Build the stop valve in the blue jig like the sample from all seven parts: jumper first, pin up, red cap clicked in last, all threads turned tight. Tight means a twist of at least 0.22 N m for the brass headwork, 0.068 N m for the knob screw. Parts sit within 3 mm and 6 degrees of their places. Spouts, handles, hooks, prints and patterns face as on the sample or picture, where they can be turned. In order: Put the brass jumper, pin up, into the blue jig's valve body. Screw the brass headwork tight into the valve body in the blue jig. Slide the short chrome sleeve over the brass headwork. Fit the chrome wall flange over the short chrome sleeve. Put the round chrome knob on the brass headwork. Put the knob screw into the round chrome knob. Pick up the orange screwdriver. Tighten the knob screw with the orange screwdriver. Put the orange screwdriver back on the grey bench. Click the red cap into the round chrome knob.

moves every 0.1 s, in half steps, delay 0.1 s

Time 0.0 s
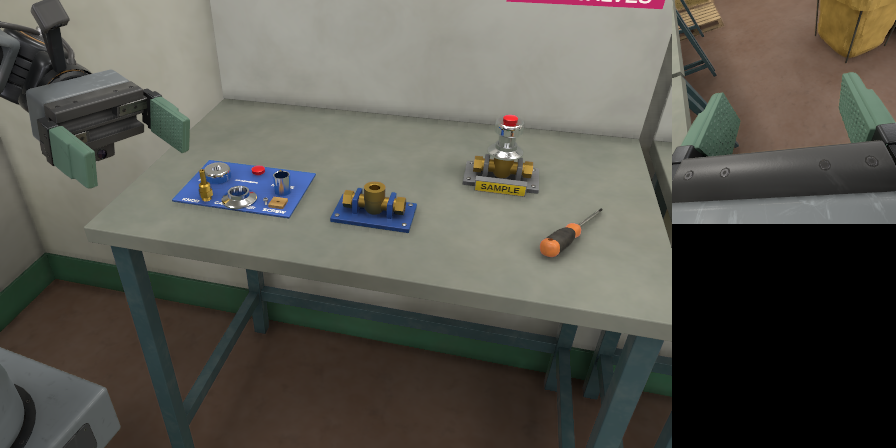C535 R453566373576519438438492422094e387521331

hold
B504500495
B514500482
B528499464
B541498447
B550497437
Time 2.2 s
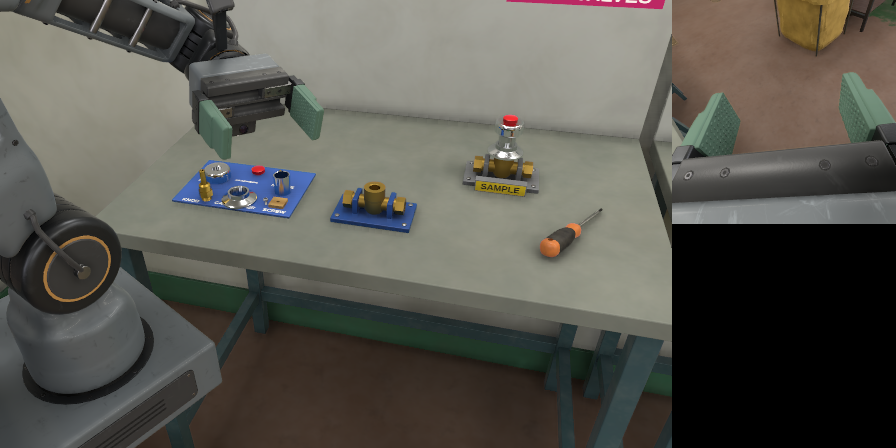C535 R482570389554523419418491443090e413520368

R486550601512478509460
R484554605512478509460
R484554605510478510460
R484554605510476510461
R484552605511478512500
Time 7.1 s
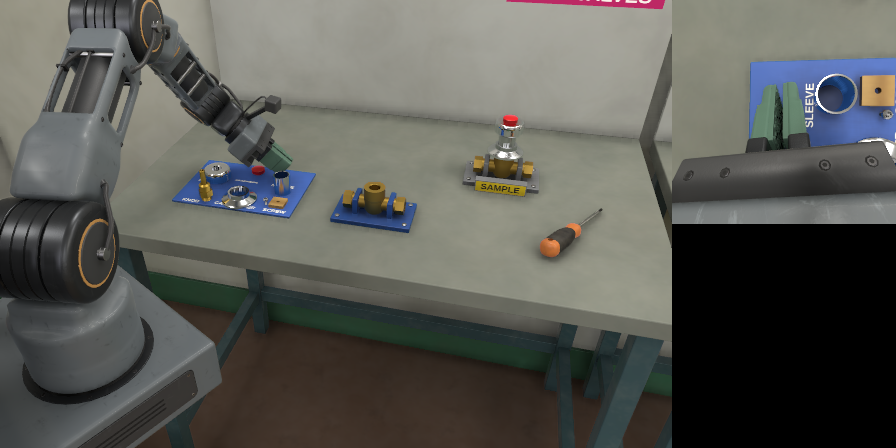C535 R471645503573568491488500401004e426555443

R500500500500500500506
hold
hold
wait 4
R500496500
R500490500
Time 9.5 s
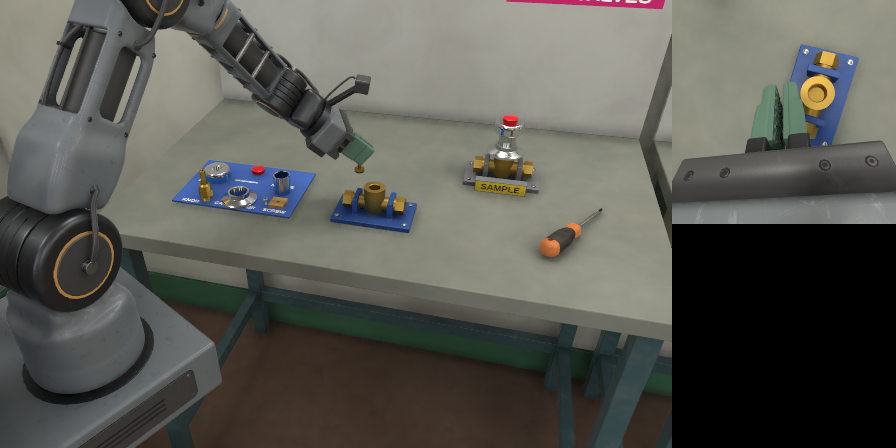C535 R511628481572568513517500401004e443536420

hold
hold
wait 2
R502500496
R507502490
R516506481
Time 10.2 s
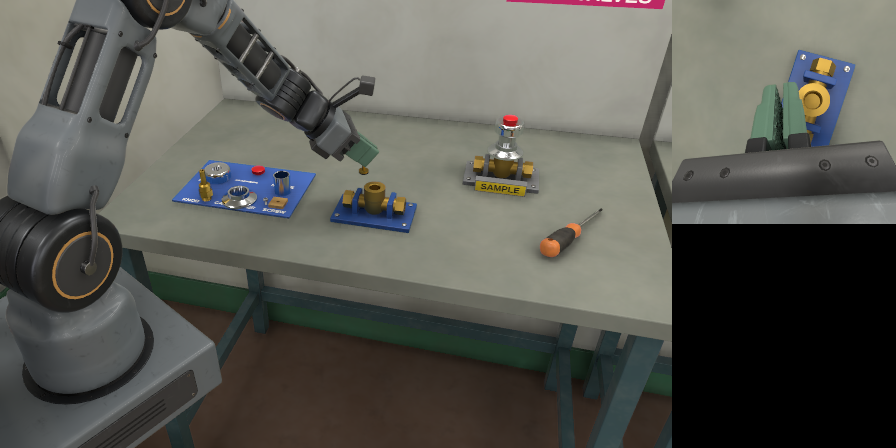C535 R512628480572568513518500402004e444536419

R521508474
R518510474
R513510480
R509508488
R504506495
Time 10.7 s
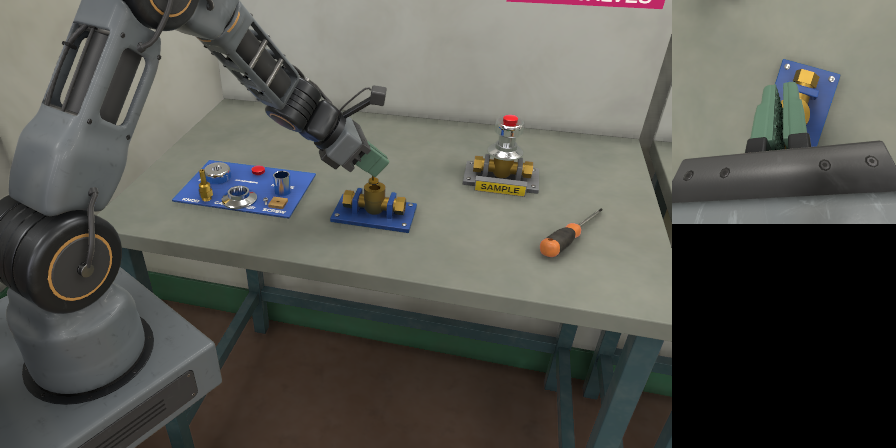C535 R516630475572568513518500402004e446536417

hold
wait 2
R500502500
R502508499
R502510499
R500512500
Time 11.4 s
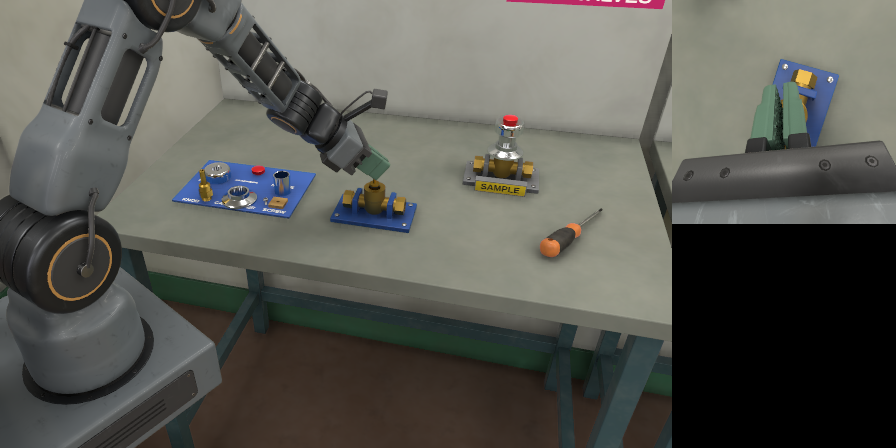C535 R516632474572568513517500402004e447537418

R500512500
R500512500
R500510500
R500510500
R500510500
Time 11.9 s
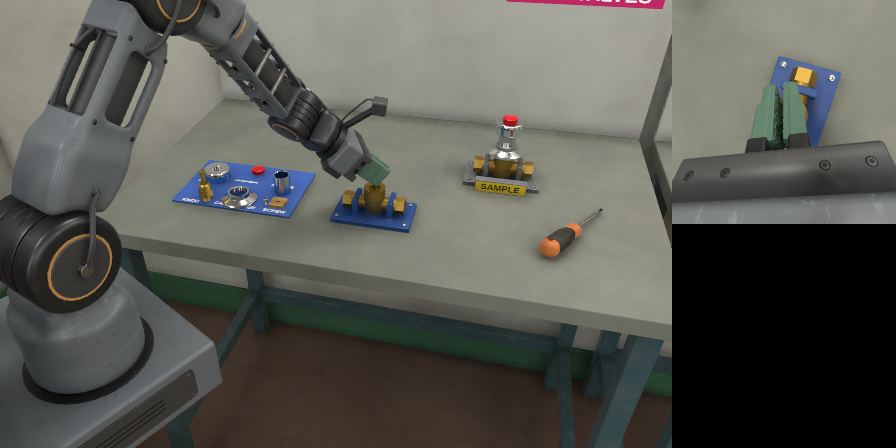C535 R516635474572568513517500402004e447538420

R501512502
R500512500
R500512500
R500500500
hold
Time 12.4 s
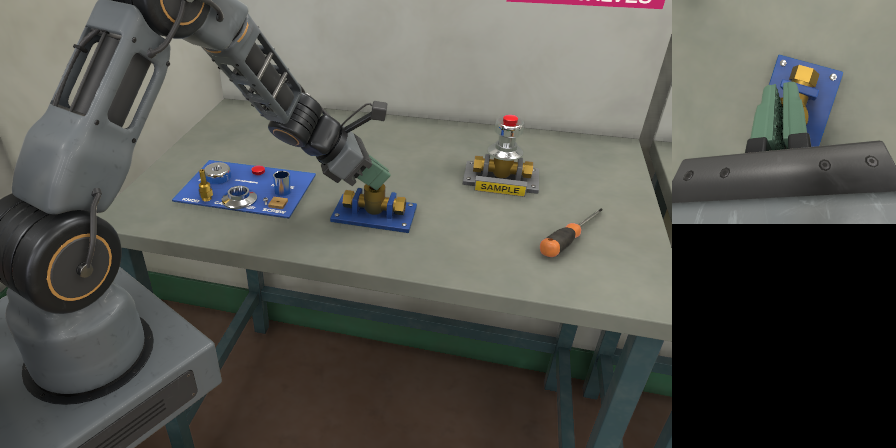C535 R516636474573567513517500402004e448539420

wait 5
R500500500500500500519
hold
hold
hold
hold
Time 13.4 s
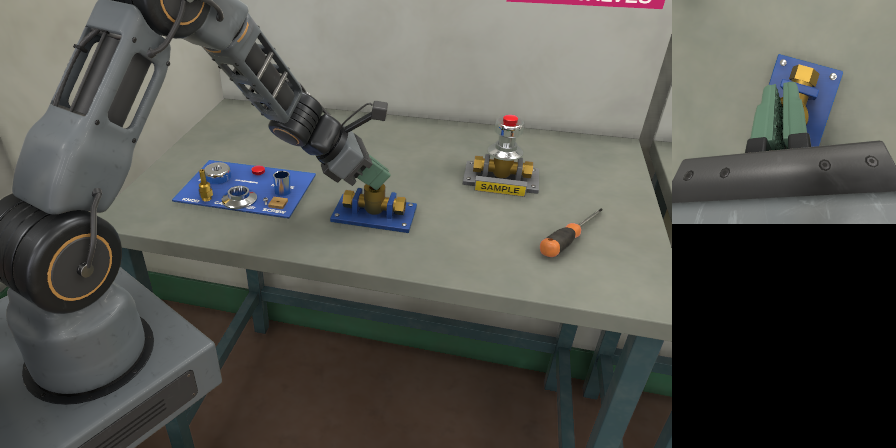C535 R516636474572568513517500402013e448539420

R498500501
hold
R500500500
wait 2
R500496500
R500490500
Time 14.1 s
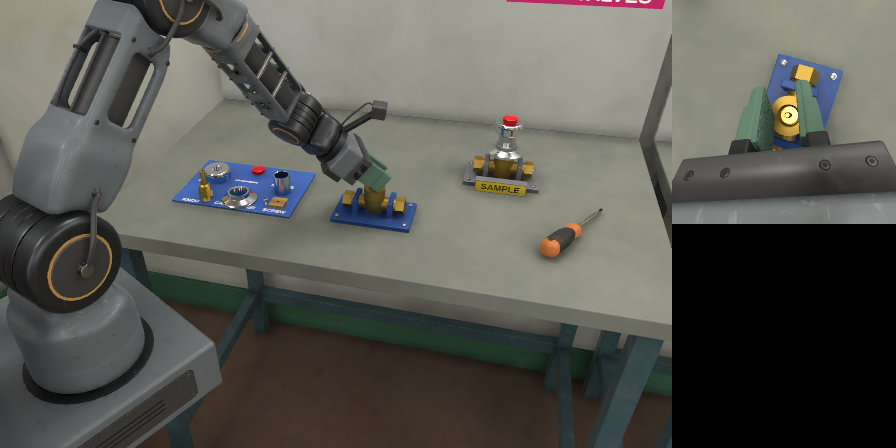C535 R516636474572568513517500402023e448539420

R497482500498500501500
R490478500497498502512
R471478504492496503500
R449484508486492508500
R422492513478488511500
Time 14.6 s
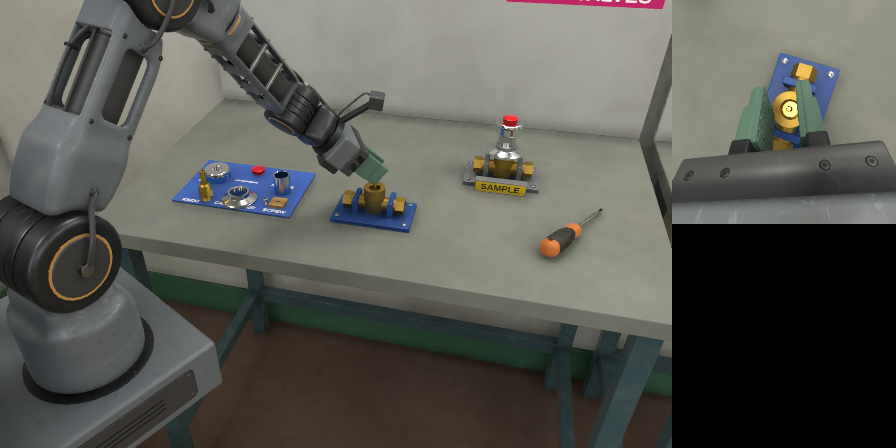C535 R512631475571570511520496402023e444535418

R401500515472484516500
R388504517471478522500
R383508518469474526500
R383508518472472529500
R380508520474468532500
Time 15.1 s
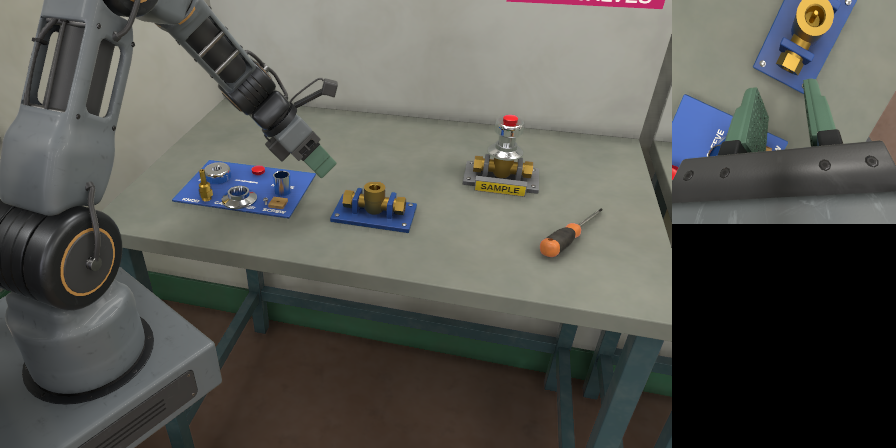C535 R484632479556583504540477411035e433532418

R379506519476464535500
R379508519479462538500
R380508520483458540500
R380506520487456542500
R389504519491456542500
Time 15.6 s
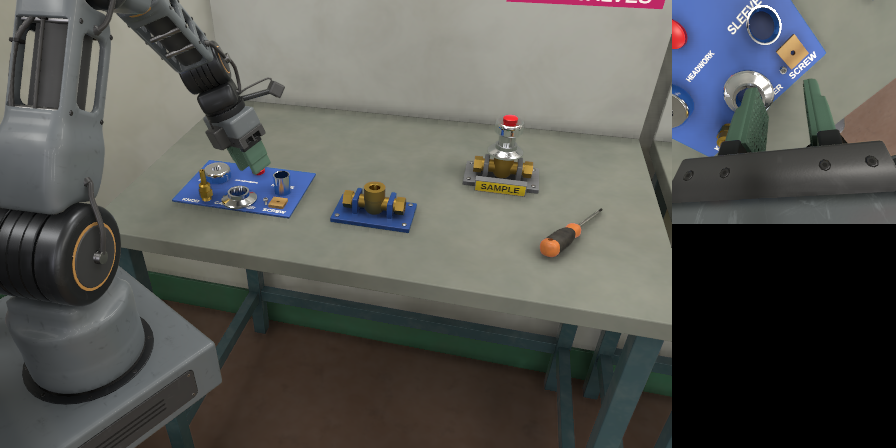C535 R452633483525597500574481436035e426531418

R405502517495460536500
R431502512498472527500
R458502507500482517500
R481502504500492510500
hold
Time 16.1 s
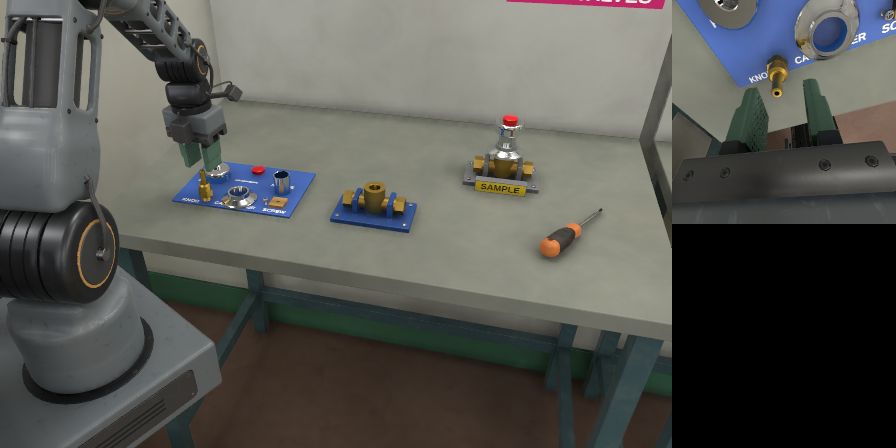C535 R433634486501600500591500459035e424531419

hold
R502500499500500500500
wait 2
R500500500
R500502500
R498508501
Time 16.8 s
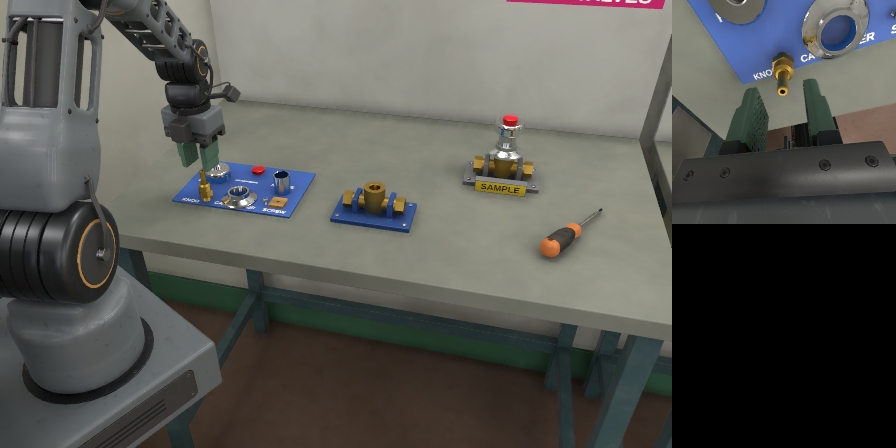C535 R433634486500600500591500459035e424531419

R498516501
R498530501
R501544502
R501548502497500500500
R500542500
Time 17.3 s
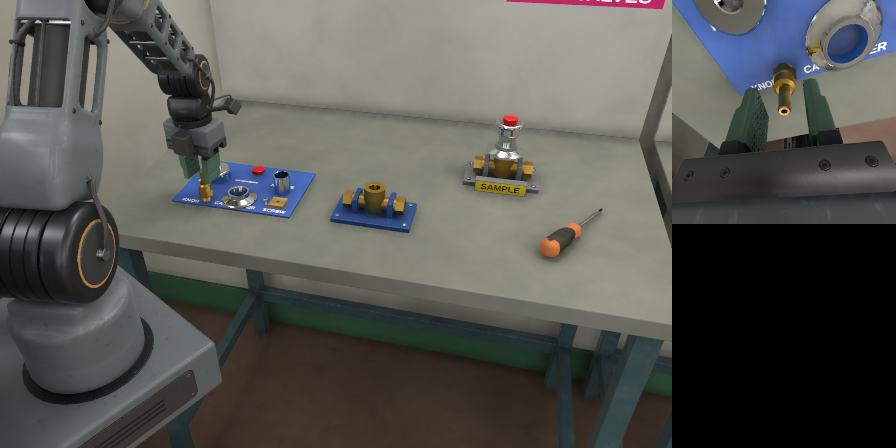C535 R433644487500600499591499459035e425535424

R500528500
R500514500
R500504500
R500502500
hold
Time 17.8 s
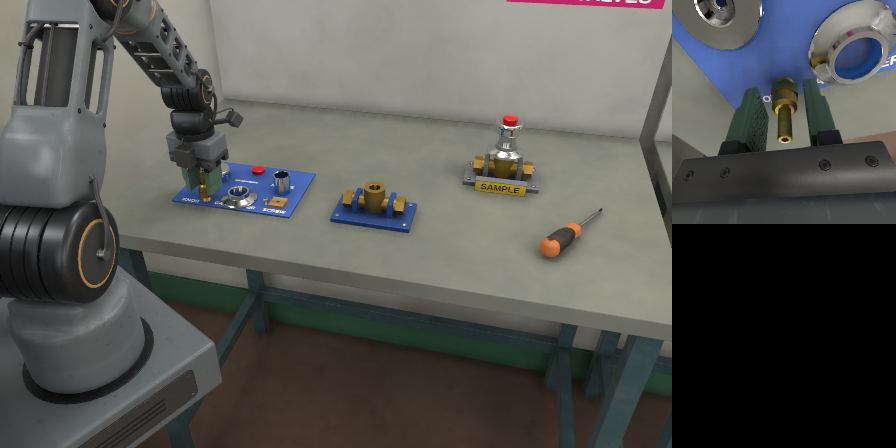C535 R433647486500600499591499459035e425537426

hold
R500498500500500500464
hold
R500500500
hold
hold
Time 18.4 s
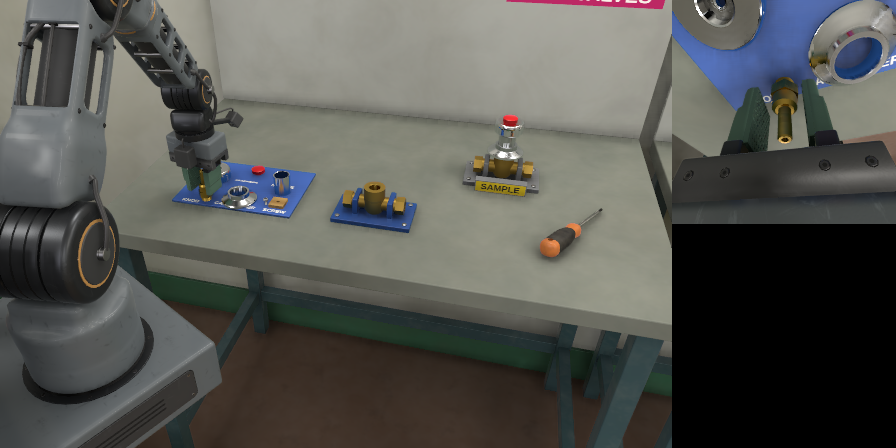C535 R433647487500600499591499459024e425537426

hold
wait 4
R500496500
R502490499
R504480499
R509474498500502500500
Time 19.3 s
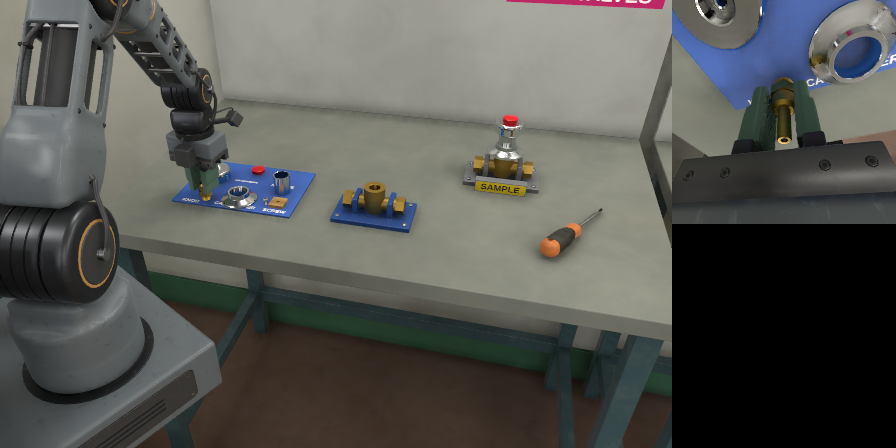C535 R433646486500600499591499459020e425536425

R526472495500506500500
R548472491500512500500
R575474486500518500500
R592480483498522501500
R604482482500524500500
